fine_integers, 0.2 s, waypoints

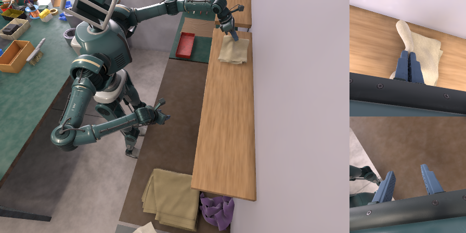R 395 -249 1076, 28 58 -76, 91 -42 1, 50. L 720 225 1239, 61 -4 -79, 0 -100 5, 3. Base. Camera 548 -772 1929, -9 52 -85, 98 18 0
39453,-24912,107590,-22337,-14253,-8242,4983,72004,22488,123887,29250,241,10053,296,0,0,0

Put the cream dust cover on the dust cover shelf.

39472,-24911,107522,-22490,-14130,-8156,4983,71954,24773,121948,29253,236,10054,10,4,-3,-1
